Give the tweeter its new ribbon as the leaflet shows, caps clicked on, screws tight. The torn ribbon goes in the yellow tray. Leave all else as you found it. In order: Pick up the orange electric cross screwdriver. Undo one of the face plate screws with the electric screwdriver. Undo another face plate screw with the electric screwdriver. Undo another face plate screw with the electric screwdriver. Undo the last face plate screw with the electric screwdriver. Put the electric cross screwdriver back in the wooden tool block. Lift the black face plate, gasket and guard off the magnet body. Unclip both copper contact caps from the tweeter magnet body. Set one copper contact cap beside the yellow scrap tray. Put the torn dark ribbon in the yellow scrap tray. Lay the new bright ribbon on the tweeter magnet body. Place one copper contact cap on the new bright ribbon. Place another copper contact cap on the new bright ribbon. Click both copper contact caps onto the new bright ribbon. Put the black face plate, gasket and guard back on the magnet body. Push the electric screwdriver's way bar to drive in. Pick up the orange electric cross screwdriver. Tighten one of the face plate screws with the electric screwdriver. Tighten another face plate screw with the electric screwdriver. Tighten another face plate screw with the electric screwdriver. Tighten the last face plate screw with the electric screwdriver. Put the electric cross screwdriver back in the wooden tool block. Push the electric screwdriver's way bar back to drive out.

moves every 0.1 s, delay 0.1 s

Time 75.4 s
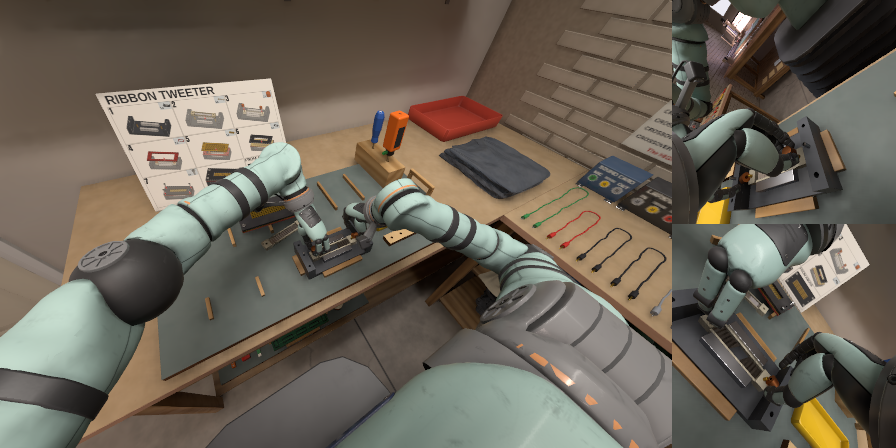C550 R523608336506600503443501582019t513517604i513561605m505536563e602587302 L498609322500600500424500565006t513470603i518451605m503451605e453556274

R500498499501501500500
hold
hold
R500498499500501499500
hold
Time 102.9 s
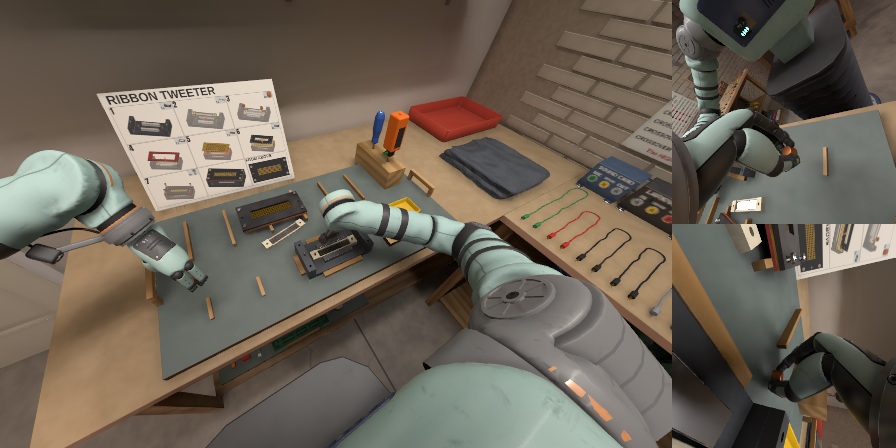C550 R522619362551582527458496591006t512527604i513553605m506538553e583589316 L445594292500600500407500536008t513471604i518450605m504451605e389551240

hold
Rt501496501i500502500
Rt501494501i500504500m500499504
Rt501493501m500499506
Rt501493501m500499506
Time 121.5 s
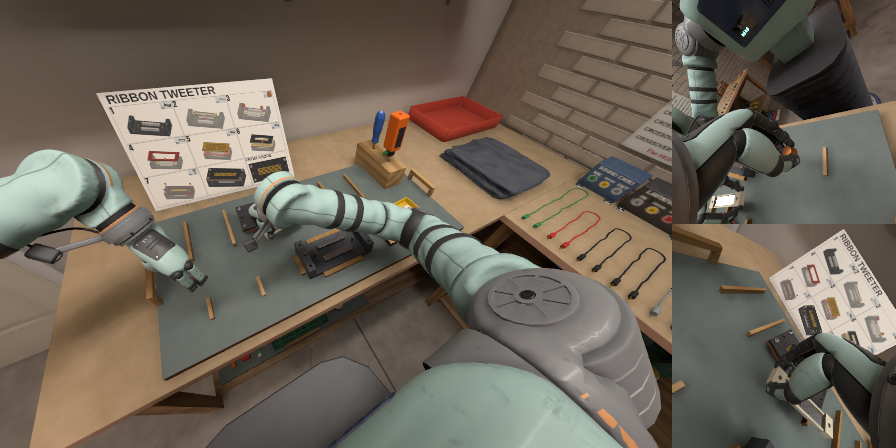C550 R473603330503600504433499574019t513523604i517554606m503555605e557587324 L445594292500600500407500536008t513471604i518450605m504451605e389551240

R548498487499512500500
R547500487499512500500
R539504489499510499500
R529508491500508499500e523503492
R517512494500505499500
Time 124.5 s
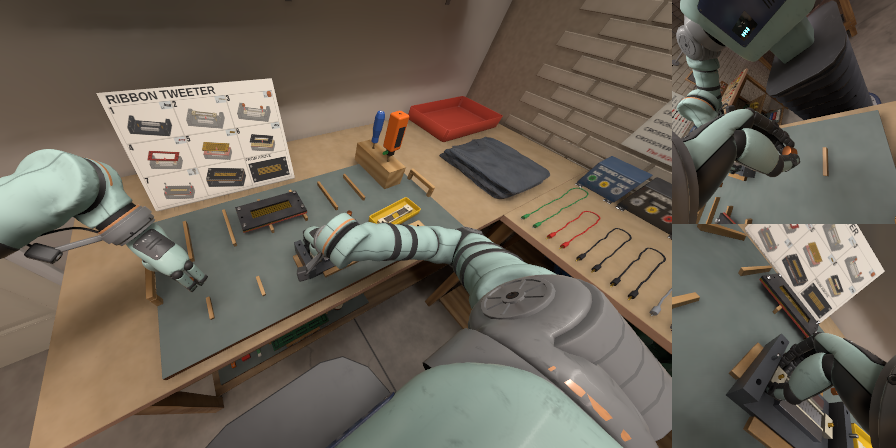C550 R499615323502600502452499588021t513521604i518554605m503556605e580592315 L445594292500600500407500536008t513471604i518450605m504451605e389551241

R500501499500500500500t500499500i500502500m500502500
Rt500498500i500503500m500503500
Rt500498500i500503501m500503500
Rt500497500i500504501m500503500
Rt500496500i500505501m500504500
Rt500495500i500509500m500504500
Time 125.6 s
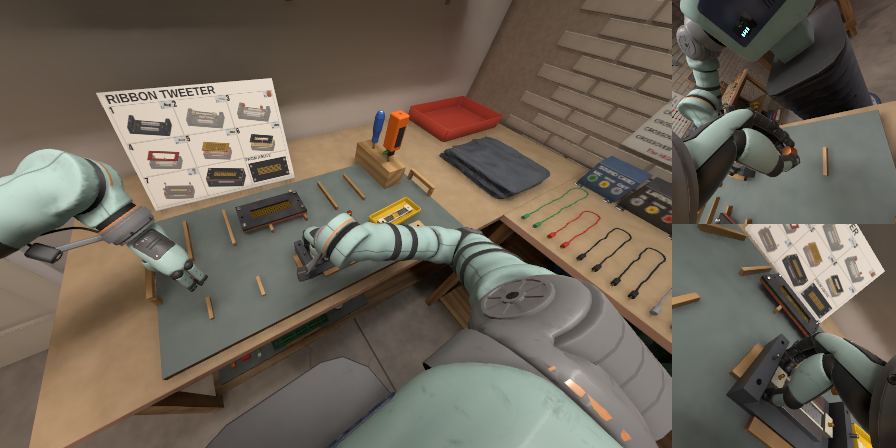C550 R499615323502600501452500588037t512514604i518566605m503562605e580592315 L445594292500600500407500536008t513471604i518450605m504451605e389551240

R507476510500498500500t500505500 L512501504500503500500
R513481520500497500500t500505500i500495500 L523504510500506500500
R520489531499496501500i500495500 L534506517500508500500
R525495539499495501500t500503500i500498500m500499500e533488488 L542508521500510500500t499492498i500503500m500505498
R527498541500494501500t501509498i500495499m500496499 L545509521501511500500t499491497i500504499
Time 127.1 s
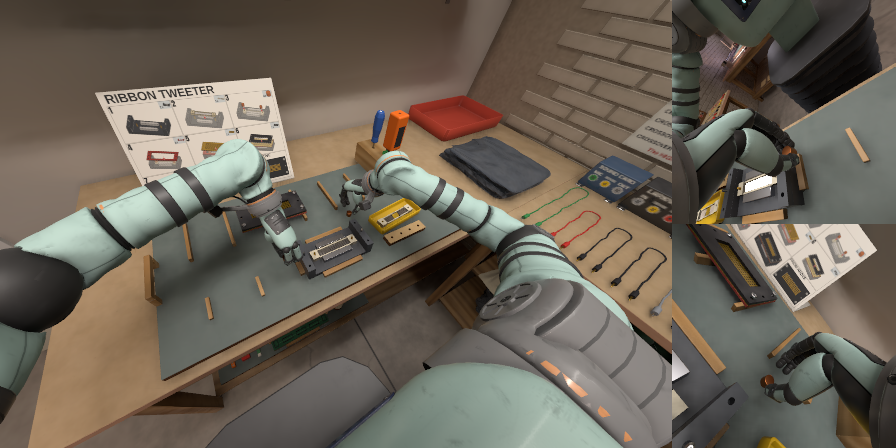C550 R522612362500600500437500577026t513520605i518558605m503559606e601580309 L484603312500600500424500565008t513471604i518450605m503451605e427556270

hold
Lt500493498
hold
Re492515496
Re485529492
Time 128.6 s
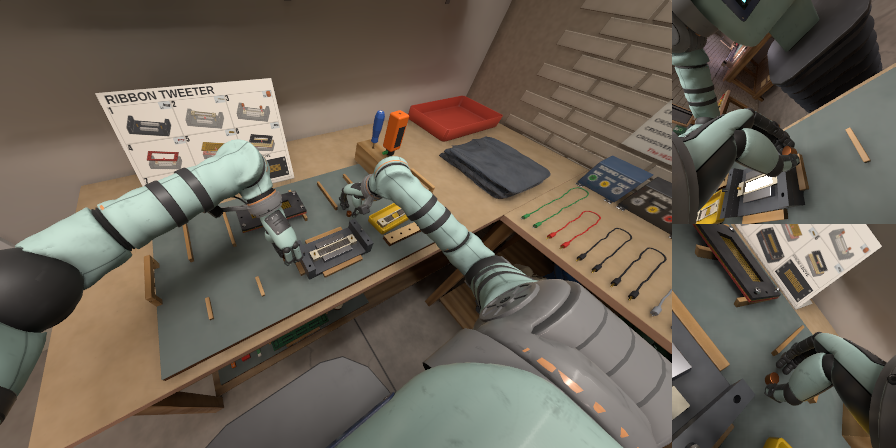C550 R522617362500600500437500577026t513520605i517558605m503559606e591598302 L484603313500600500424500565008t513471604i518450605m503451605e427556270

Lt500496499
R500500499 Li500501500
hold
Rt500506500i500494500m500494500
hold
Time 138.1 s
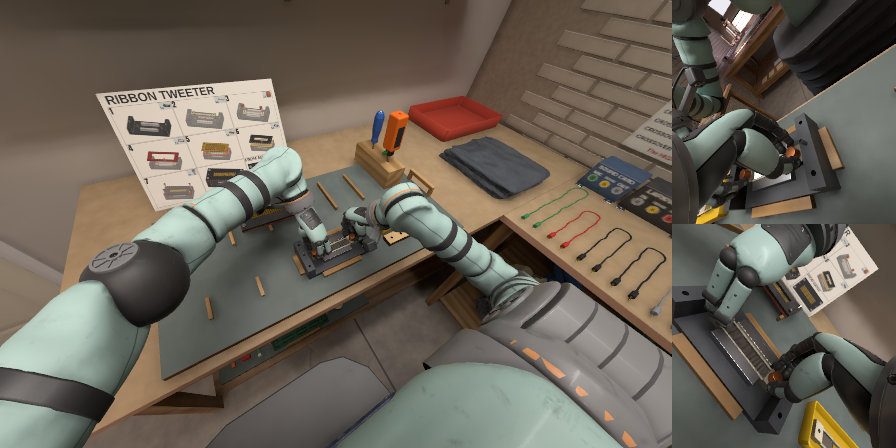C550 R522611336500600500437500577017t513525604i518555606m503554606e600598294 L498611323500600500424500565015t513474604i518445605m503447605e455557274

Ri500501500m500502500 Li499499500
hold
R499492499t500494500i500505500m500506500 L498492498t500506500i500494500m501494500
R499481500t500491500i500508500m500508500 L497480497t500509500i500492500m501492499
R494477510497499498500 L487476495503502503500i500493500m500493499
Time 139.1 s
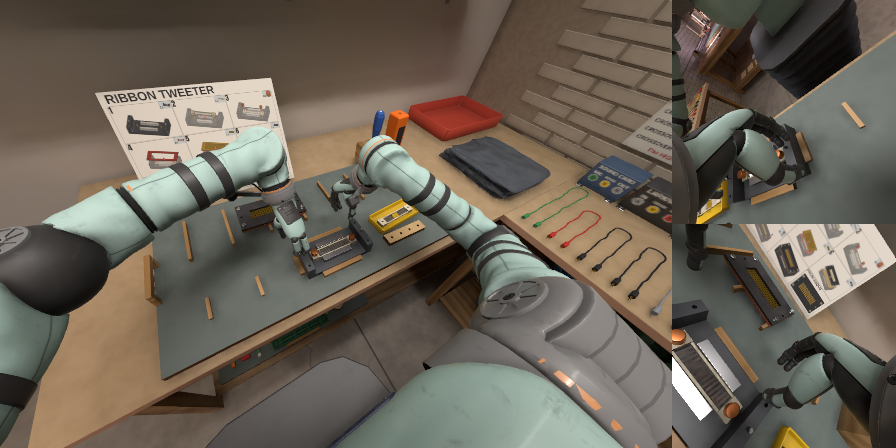C550 R515602350511598487436518575037t512514604i518564605m504564605e588585315 L483602321486598516432479570038t512486604i518436605m504435605e434550273

R468496531491499492500e447484527 L466500520512506512500
R461498525492499493500e442486522 L469502531513506512500
R456501520492499493500e438486516 L473504534513506511500
R452502516493500493500e434484510 L477506531512504509500
R451502514493500493500e430481504 L483510522509503506500
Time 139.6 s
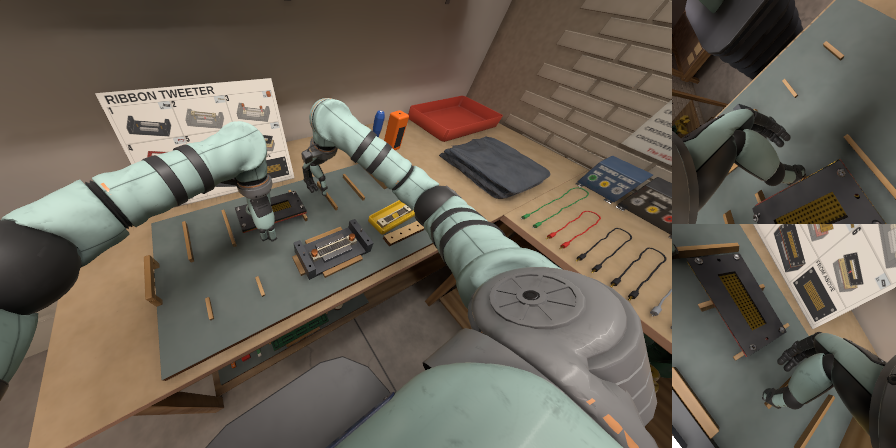C550 R496602367527591468440542568037t512514604i518564605m504564605e559575329 L464603335470586540448450569038t512486604i518436605m504435605e432548272

R451502513493499493500 L490516511505502503500
R457504509494499494500 L496519505
R468507505497500495500 L497519502
R482512500499499497500 L499514500
R494516497 L500506499
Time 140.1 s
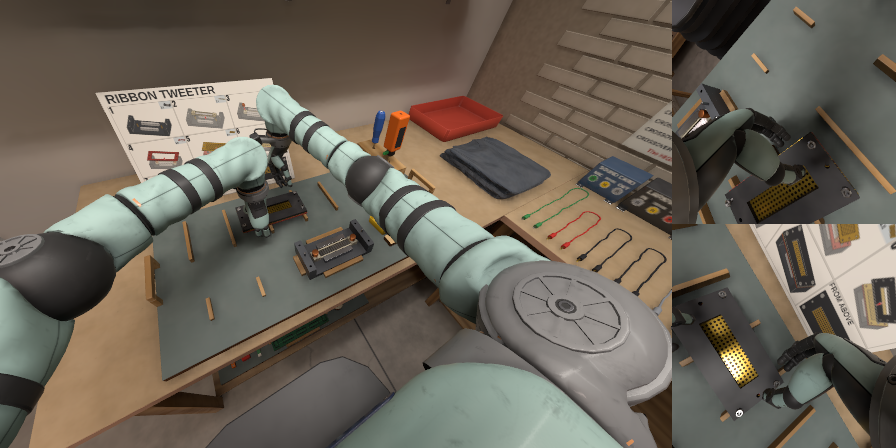C550 R473605374539581455446559560037t512514604i518564605m504564605e518557326 L459613343466581547453442566038t512486604i518436605m504435605e438554273

R501519496
R503519495
R503514495
hold
hold
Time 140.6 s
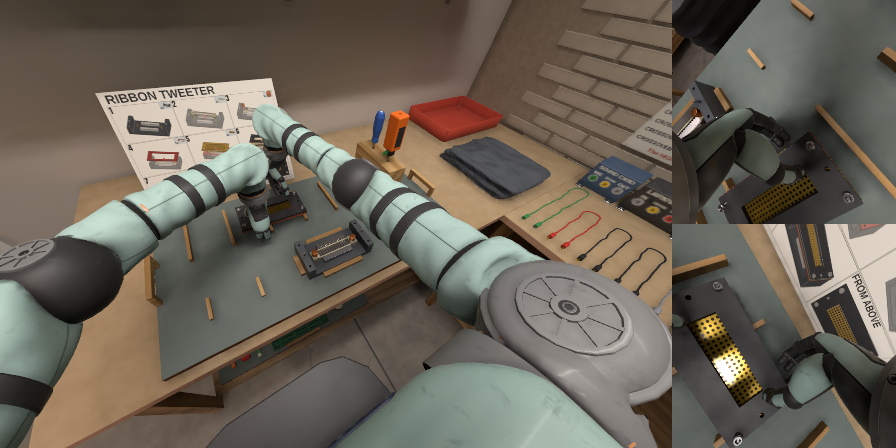C550 R473614373539581456446559560037t512514604i518564605m504564605e519562325 L459614343466581548453442566038t512486604i518436605m504435605e438555273

hold
hold
hold
R501498496
R501498495
R502498495
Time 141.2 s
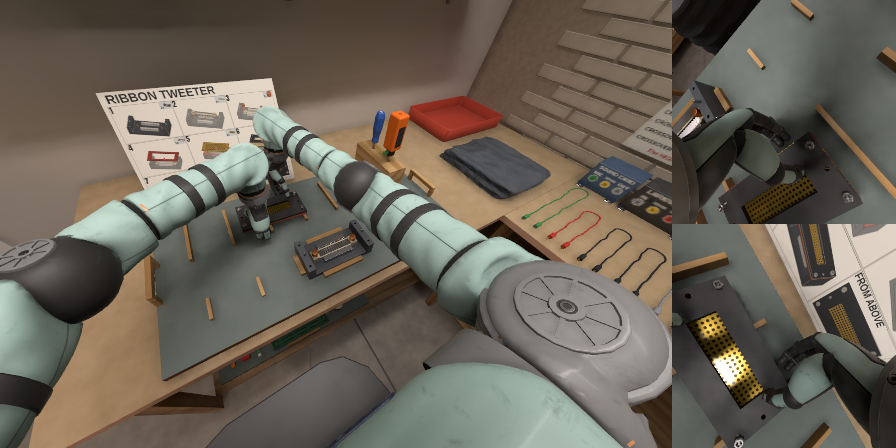C550 R473614373539581456446559560037t512514604i518564605m504564605e520563325 L459614343466581548453442566038t512486604i518436605m504435605e438555273

hold
hold
hold
R503499495 L498500501
R506500492500501500500 L496501504
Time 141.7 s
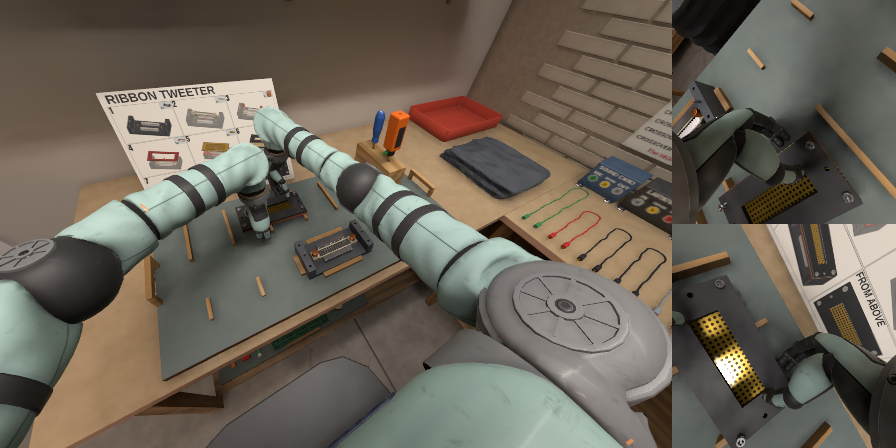C550 R473614372539581456446559560037t512514604i518564605m504564605e521564326 L459615344466581548453442566038t512486604i518436605m504435605e439555273

R507500491 L495500505
R506499492 L496498504
R505498493 L496498502
R503497494t500502500i500497500m500498500 L497498501t500497500i500502500m500503500
R501498496t501509499i500493499m500497499 L498499498t501495500i500503500m500502500
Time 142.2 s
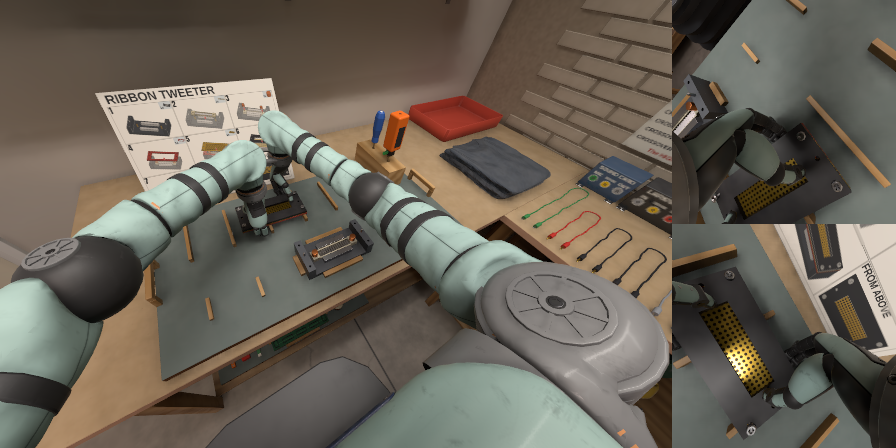C550 R476615369539581456446559561037t513515604i518565605m504564605e527569327 L456615347466581548453442566037t512486604i518436605m504436605e443555274

R499498499t502519496i500487497m500494498 L500499496t501485498i500510499m500505499
Rt503529491i499481495m500491498 L501498495t502474493i499517496m500507498
R499498499t503531486i499478492m500490497 L501498495t504466485i499523492m500511496
Rt503526489i499480493m500492498 Lt503473489i499520493m500508497
Rt503524491i500481495m500492498 Lt500506501i500500501m500499501
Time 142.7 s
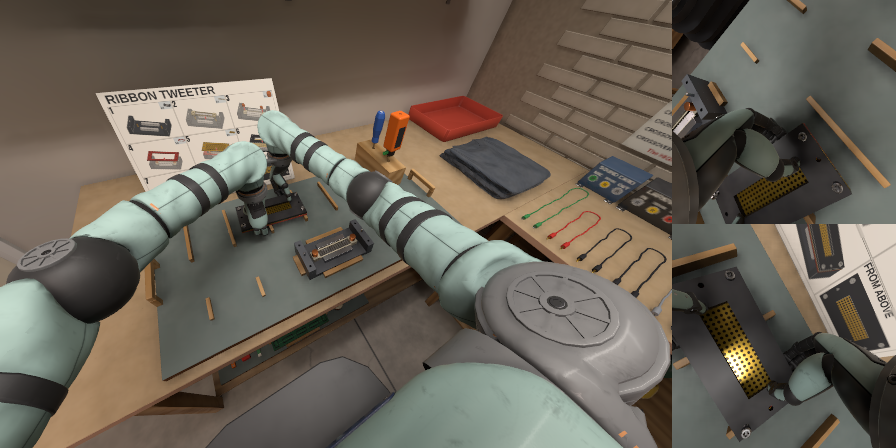C550 R475615370540580455447560560021t513525603i517559604m503558604e525568327 L457615346466580549453440565021t513475603i517441605m503441604e442555274

R500498499t500493502i501500501m500501501 Lt500508502i501500501
Ri500499501m500501501 Lt500507502i501501500m500500501
Rt500493502 Li501503500m500501501
R500497498t500495501i500498500m500500501 L500497497i500503500m500501500
R500493498 L500494496500500500500m500501500
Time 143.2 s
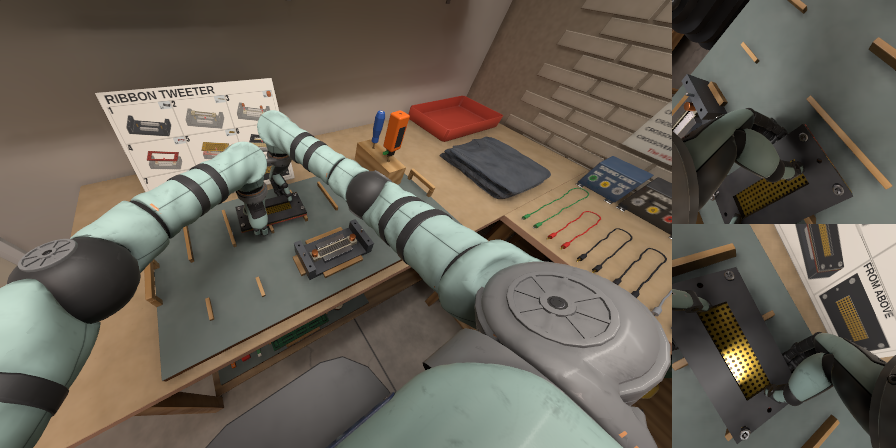C550 R475615370539581456447559560029t513518605i518560606m503559605e526568326 L457615346466581548453441566029t513482605i518440606m503441606e442555273

R500490498t500501500i500497500 L500490496t500498500
R500488497t500503499m500500499 L500488497i499503499
R500488497 L500489497t500498500
Ri500497499 L500492497t500498500i500503499
Ri500496499 Lt500498499i500503499
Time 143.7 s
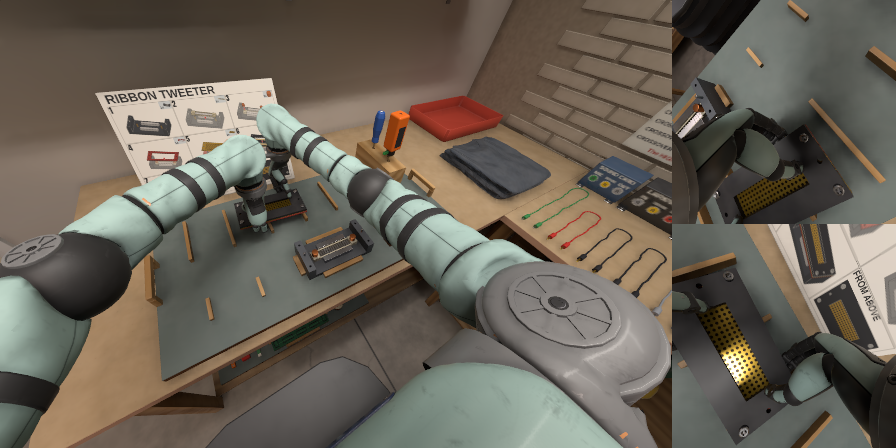C550 R475611370539581456446559561027t513520604i518559606m503559605e526567327 L457611345466581548453441566027t513481605i518441606m503441605e440554273

R500497497m500499500 Li500504499
Ri500497499 Lt500498499
Lt500498500
R501495497 L500496497
R501484497i500497499 L500484497t500497500
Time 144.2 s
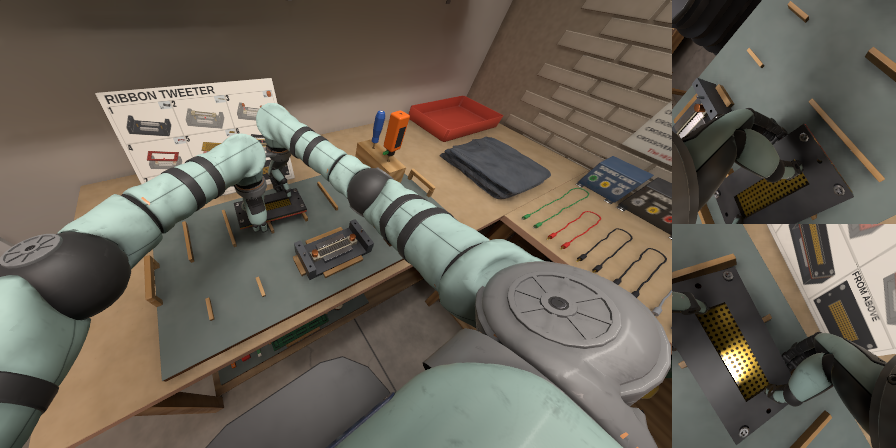C550 R475611370539581456446559561026t513520604i518559605m503558605e526567327 L457611345466581548453441566026t513480605i518441605m503442605e440553273

R502473496t500501501 L501473496
R510472491500499500500 L509473490500499500500e495484501
R521478484 L521480483e495486500
R533487477500499500500 L534488476500498500500i499505500
R542494473500498500500i500496499 L543494471i499505499
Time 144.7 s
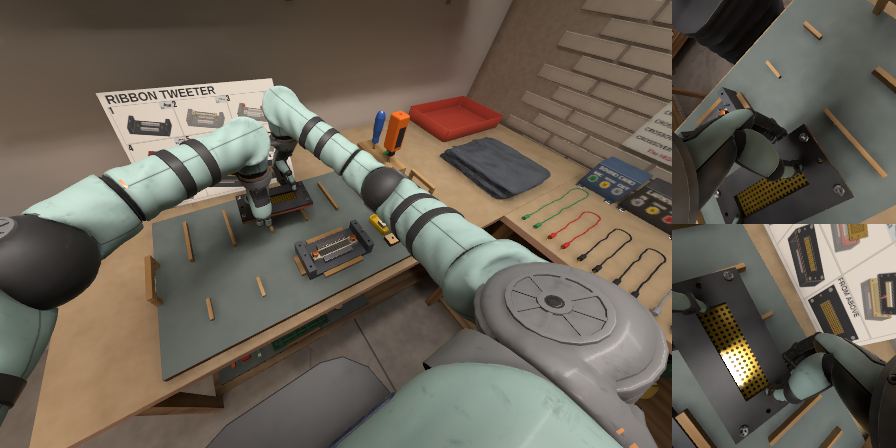C550 R484601364539581457445558560025t513520605i518559605m503558605e539570330 L466601340465580548452440565026t513480605i518441606m503442605e436546273

R546497470499498500500 L547497469499498500500
R546498469499498499500t500500499 L547498468499497499500
R545497469499498499500 L547498467i500505499
R543497469498498500500 L546498468499498499500
R540499472498498500500e544499490 L542500471t501497499
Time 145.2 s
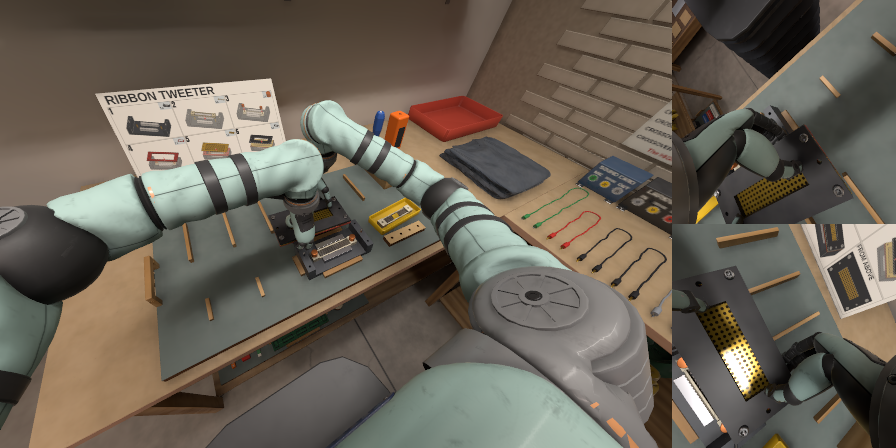C550 R508600349541582460443558558026t513520604i518558605m503558605e570571329 L491600323463580547450441563026t512480605i517441605m503442605e442544275

R535501476e536502489 L536502475499498500500
R522506485e521505491 L523507483e515500501
R509509493499499499500e507508494 L510510492e508500500
R501506497i500496500 L501506497e504500500
Rt499501500 L499501498i500505499
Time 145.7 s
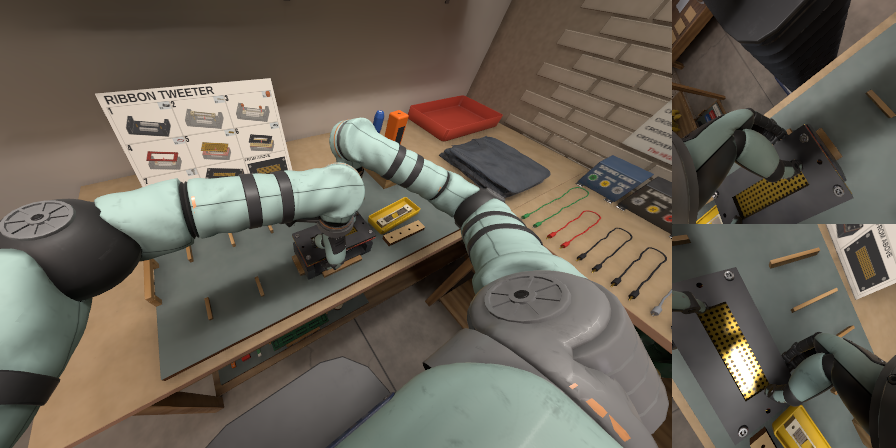C550 R518604342542581459442559557026t513520604i518558605m503558605e581574325 L502604316462581545449441562025t513480604i518442605m503442605e448543275

hold
Ri499496499
hold
Rt500502500 Lt500497500
Ri500497499
hold
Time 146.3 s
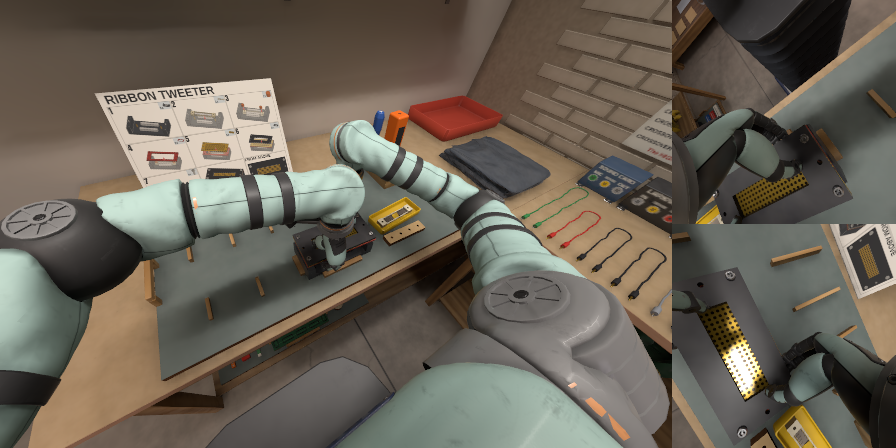C550 R518604342543581459442559556025t512520604i517558605m503558605e581574325 L502604316462581545449441562025t513479604i518442605m503442605e448543275

R499499499500499500500 L500500498500499500500t501497500
R498501500500498500500 L501502499500498500500e504499500
R499502500t501501500 L500502499e504496500
R500501499 L500501499e503497500
R499500499i501496499 L500501498t500498500e502499500
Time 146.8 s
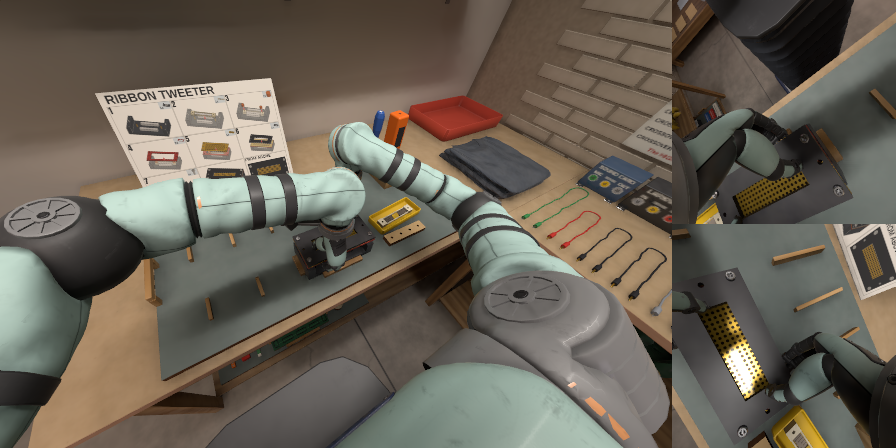C550 R518606343543580460441559555025t513520604i517558605m503558605e580575324 L502606317461581545448441561025t513479605i518442605m503442605e449542275

R499501498 L499501498
R499501498 L499501498
R500502498 L500502498
R500502499 L500503499
R499502499 L500503499
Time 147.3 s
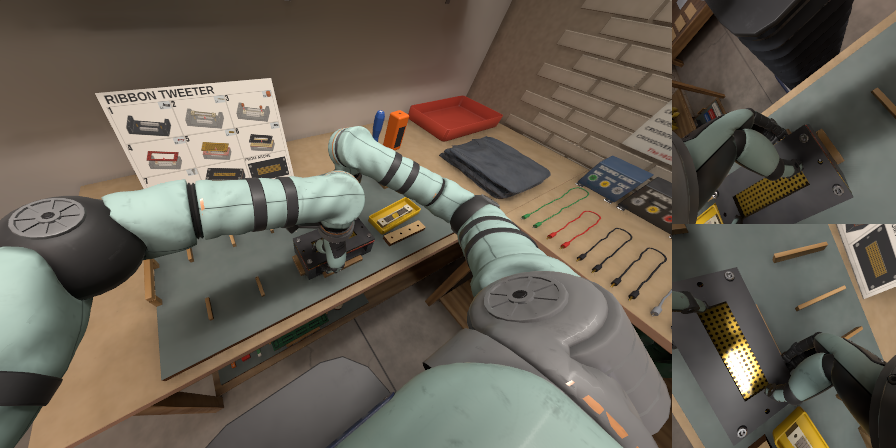C550 R518608343543580460441559555025t513520605i518558605m503558605e580577324 L502608317461581545448441561025t513479605i518442605m503442605e450542275

R499501498 L499502498
R500500498t500499500i499499500m500503500 L499501498t500500499i500503499m500498500
R500499498t500498500i499500500 L499499499t500501499i500502499
Rt500498500 L498499500
R501498498t500496500i500503500m500503500 Lt500504500i500498499m500497500
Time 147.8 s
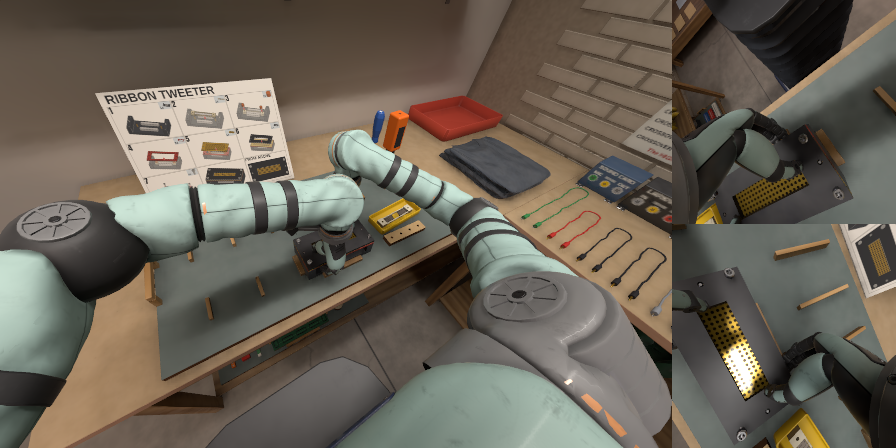C550 R518609343543581460441559555028t513519605i518559605m503561605e580578323 L502609317461581545448441561027t513480604i518442605m503440605e450543276

R501498498m500501500 L499498500
R499498499t500496500i500504500m500503500 L500498498t500506500i499496500m500496500
R496497502i500503500 L503497495t500504500i499496500
R493497504 L505497492t500502501i500497501
R492494505t500498500i500502500m500502500 L506495490
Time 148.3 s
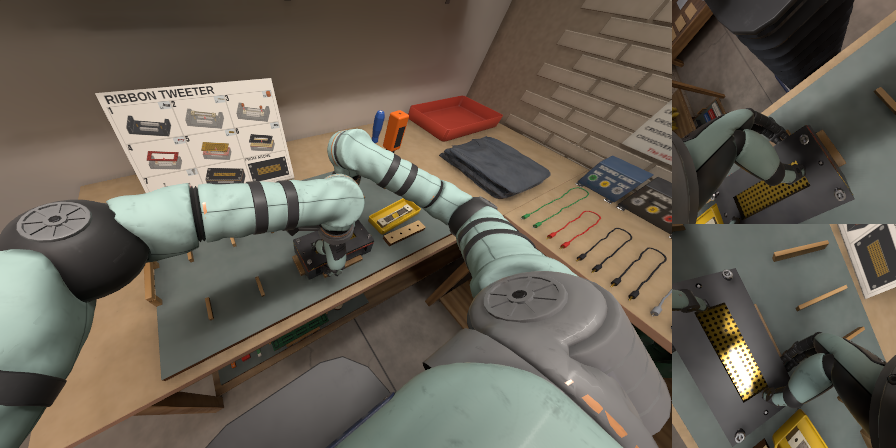C550 R517609344543581460441559555037t513514605i518564605m503564605e579578324 L503609315461581545448441561038t513486604i517437605m503435606e450543275

R495483503500502500500t500493500i500507500m500507500 L505484491500502500500t500499500e500487499
R499472503501504501500t500488500i500512500m500512500 L501473492500504499500e497479499
R505469508505503501500t500488500i500512500m500512500 L491471490498504498500
R511473516508501500500i500508500e505487503 L480474489496504498500
R517481526512498499500e505500499 L465482488494504496500
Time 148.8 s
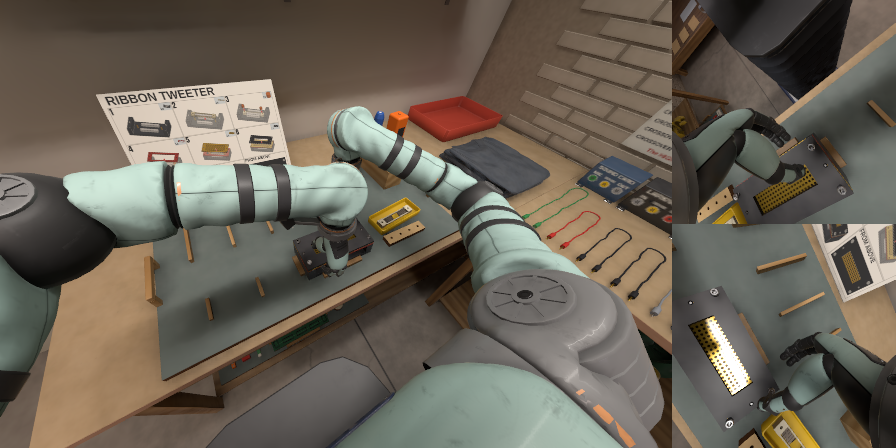C550 R518597349541584463443555561063t512502605i518577606m503577605e579569327 L500598311466583545450444566037t513485604i518436605m503435606e443534275

R522488534516495499500e507509495 L453489488492503495500
R524491537517494499500e510508493 L448493488491502495500
R526491537518494499500 L448493487491502495500
R526490537519494499500 L449493486491503495500
R526491536518494498500 L449494486490503495500
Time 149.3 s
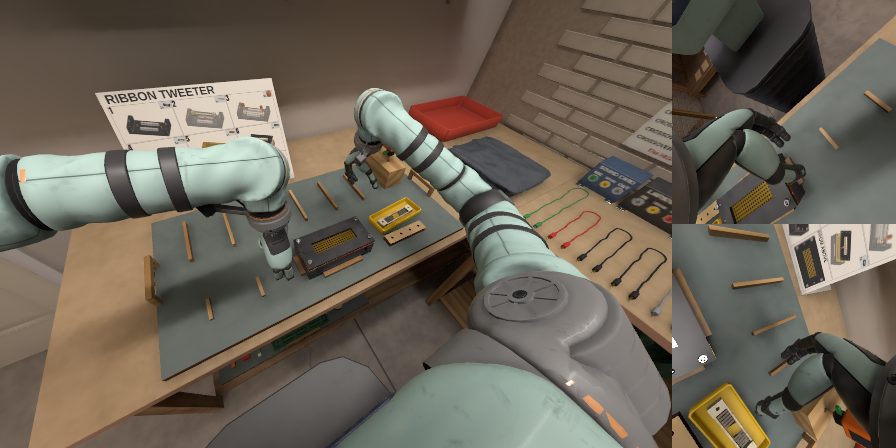C550 R531592371543590495437534569066t513500605i518578606m503578605e584574323 L475593304478591534449459576037t513485604i518436605m503435606e417534266

R526492536518494498500 L449494487490502495500
R525493535517495499500 L451494488491502495500
R523496529513496499500 L459495490493502496500
R522500522508497499500 L471496492495502497500
R521503516 L485498495497501499500
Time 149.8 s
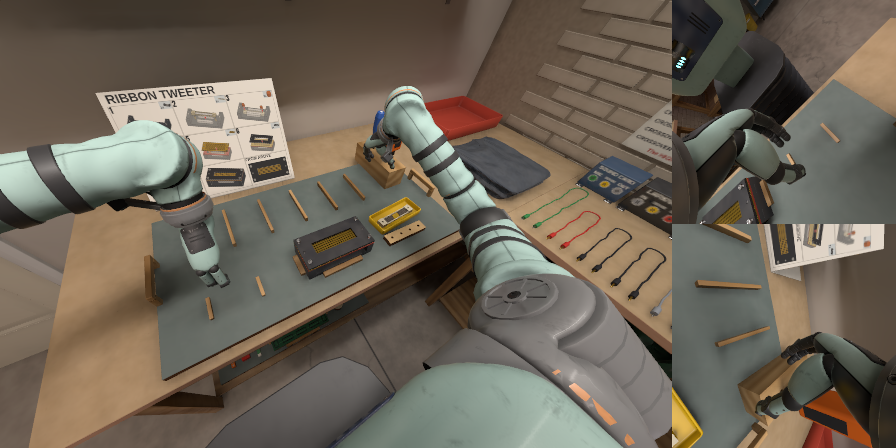C550 R545590389544588520431518570066t513500605i518578606m503578605e587580319 L452591298488597522450475583037t513485604i518436605m503435606e402535255

R518503511502500499500e502504497
R511502506502500499500 L499499499
hold
hold
hold
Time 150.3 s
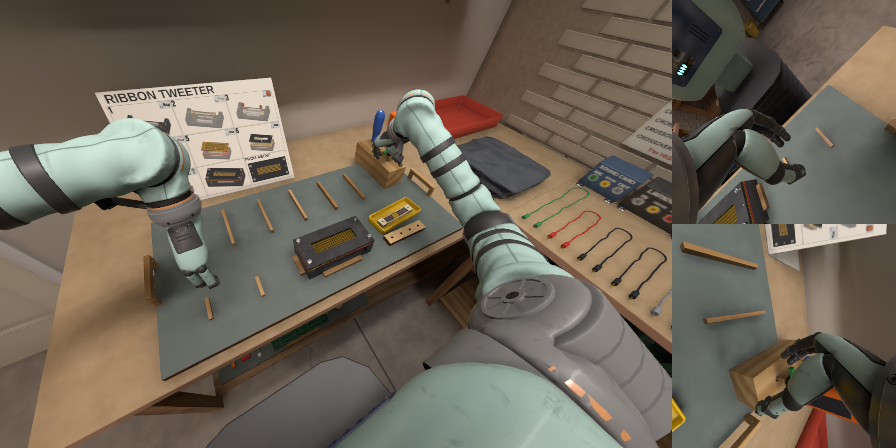C550 R550591393544587522431517570066t513500605i518578606m503578605e588581318 L451591298487597521450476583037t513485604i518436605m503435606e401535255

hold
hold
R498498499
R498498500
R499498499
hold
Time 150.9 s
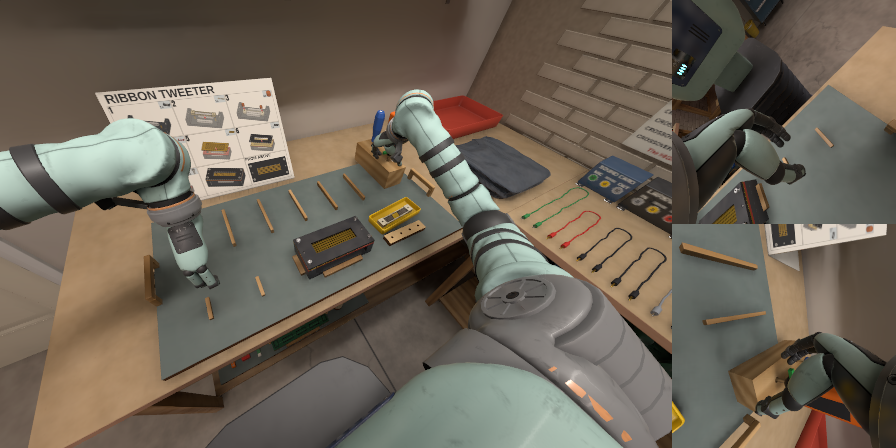C550 R549591393544587522431517570066t513500605i518578606m503578605e588581318 L451591298487597521450476583037t513485604i518436605m503435606e401535255

hold
R506499502500499500500
R511500505
R510501505500499500500
R508501504
R507501503
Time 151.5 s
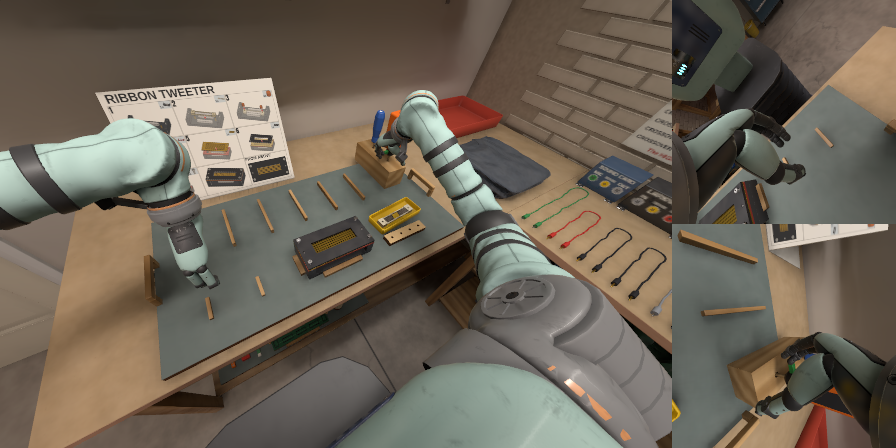C550 R552592395544587522430517569066t513500605i518578606m503579605e589580318 L451591298487597521450475583037t513485604i518436605m503435606e401535255

R506500502
R504500501
R501499499
R493493494
R486486491499501501500
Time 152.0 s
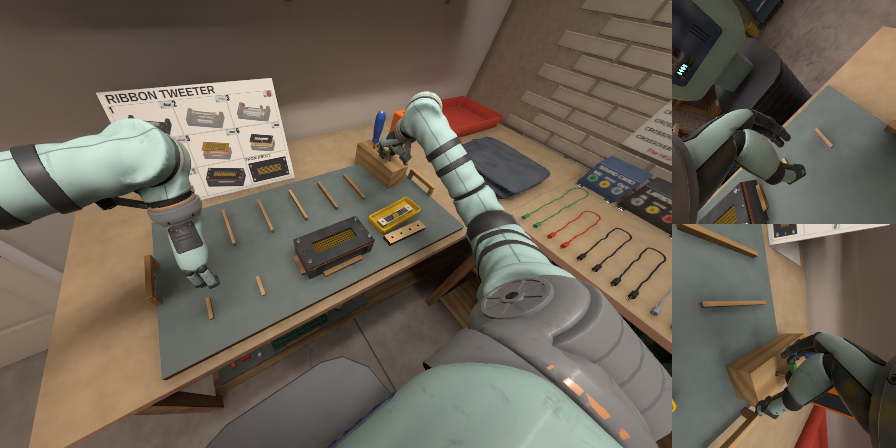C550 R554592396544587523430517569066t513500605i518578606m504578605e589580318 L451591298487597521450475583037t513485604i518436605m503435606e401535255

R486482495498503506500
R489481502496505511500
R493481507494506515500
R495481509494506516500
R495482509494507516500
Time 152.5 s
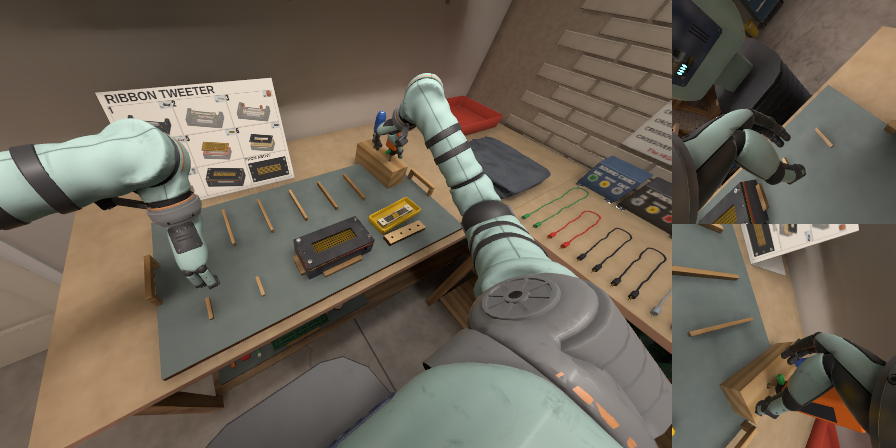C550 R549585397532594515432511573066t513500605i518578606m503579605e586576322 L451591298487597521450475583037t513485604i518436605m503435606e401535255

R495482509495507516500
R496482509495506515500
R499483509495506513500
R507488511497504509500e490492507
R516494513499502505500
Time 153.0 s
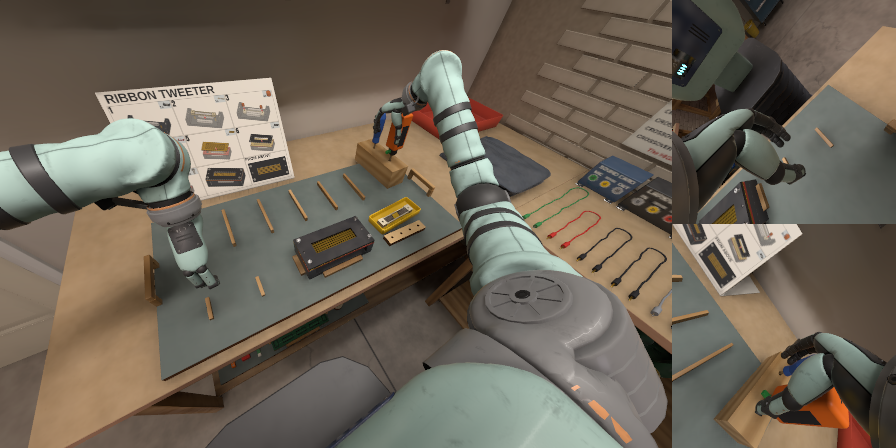C550 R546576402504600501440502580066t513500605i518578606m503579605e581570326 L451591298487597521450475583037t513485604i518436605m503435606e401535255

R520497513
R520497512
R512497506
hold
hold
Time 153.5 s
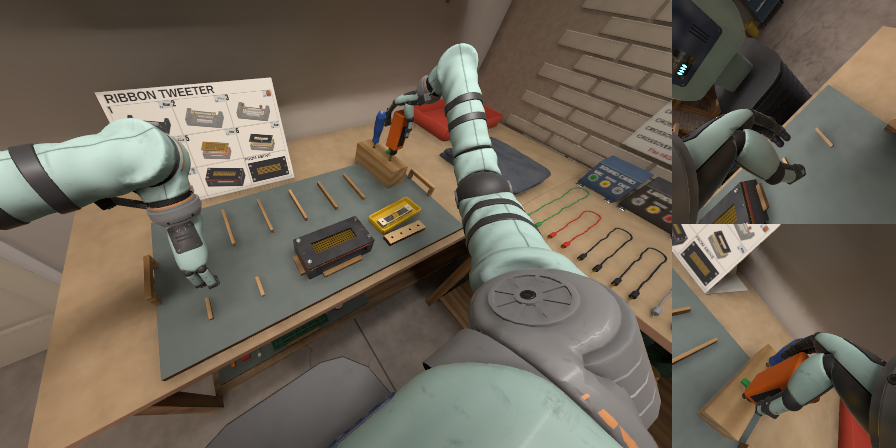C550 R554575409500600500441500581066t513500605i518578606m503579605e580566328 L451591298487597521450475583037t513485604i518436605m503435606e401535254

hold
R489499491
R479500483500499500500
R477502479501498498500
R479503479502497496500
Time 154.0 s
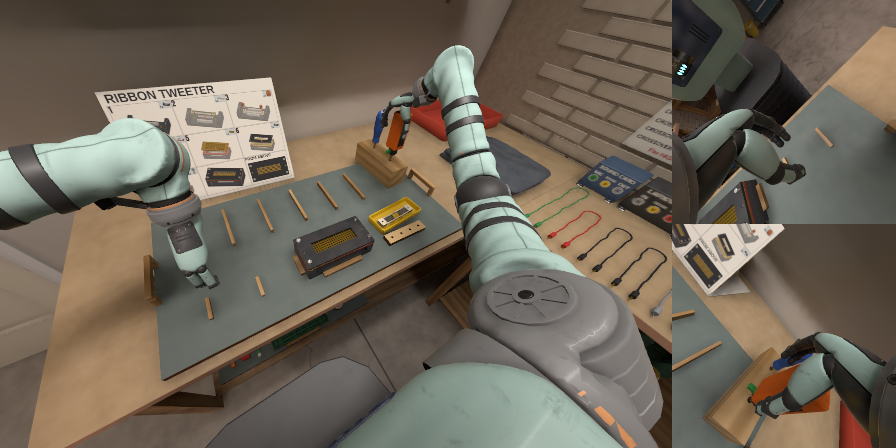C550 R549576405501600500441500581066t513500605i518578606m503579605e581570326 L451591298487597521450476583037t513485604i518436605m503435606e401535254

R488507483503495492500
R499510486504494488500
R504511488505494486500
R505511489506494485500e504510493
R505511489506494485500
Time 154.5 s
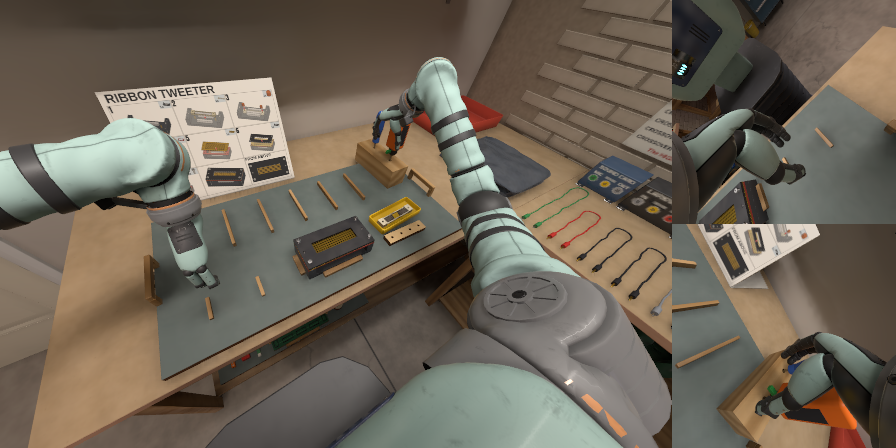C550 R546580398518598508435505576066t513500605i518578606m503579605e584574323 L451591298487597521450476583037t513485604i518436605m503435606e401535255

R505511488505494486500
R505511489505494486500
R505511491505494488500
R505512495503496492500
R505512499501499496500
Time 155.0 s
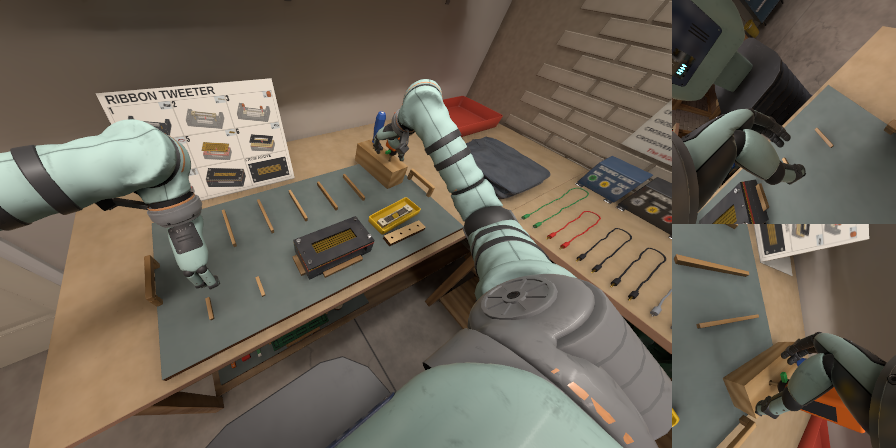C550 R550588393542588523429516568066t513500605i518578606m503579605e589580318 L451591298487597521450476583037t513485604i518436605m503435606e401535255

R503507500
hold
hold
hold
R505499502
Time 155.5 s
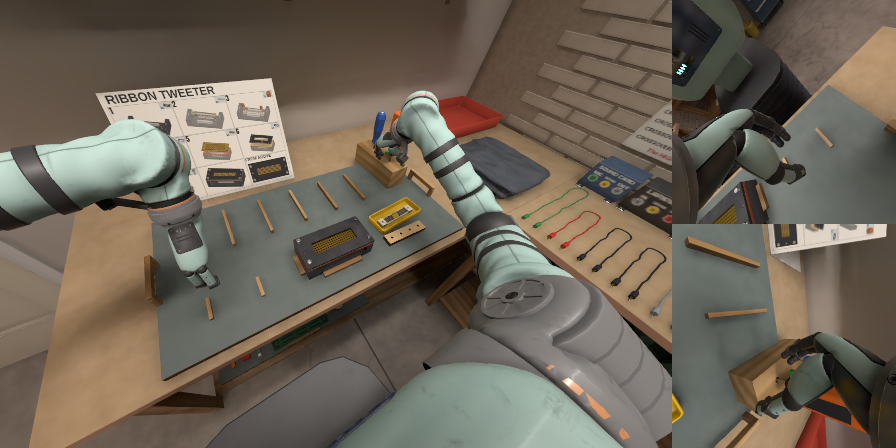C550 R551592394544587523429517568066t513500605i518578606m503579605e589581317 L451591298487597521450475583037t513485604i518436605m503435606e401535255

R510500506500499500500
R510501505
R507500503
R506500503
R506500503
